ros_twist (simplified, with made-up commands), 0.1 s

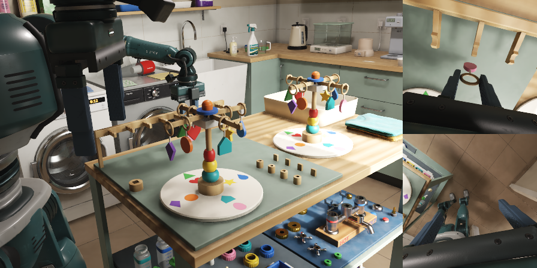R 339 -271 1237, 0 0 -100, 0 -100 0, 110. L 353 538 989, 0 0 -100, 77 64 0, 37. Base. Camera 489 -680 1372, -8 94 -34, 100 6 -5

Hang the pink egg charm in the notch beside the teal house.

right_twist: {linear: {x: 0.000, y: 0.000, z: 0.000}, angular: {x: 0.00, y: 0.00, z: 0.00}}
right_gripper: {position: 0.110}
left_twist: {linear: {x: 0.206, y: -0.155, z: 0.076}, angular: {x: 0.02, y: 0.00, z: -0.32}}
left_gripper: {position: 0.032}
cmd_vel: {linear: {x: 0.000, y: 0.000}, angular: {z: 0.00}}
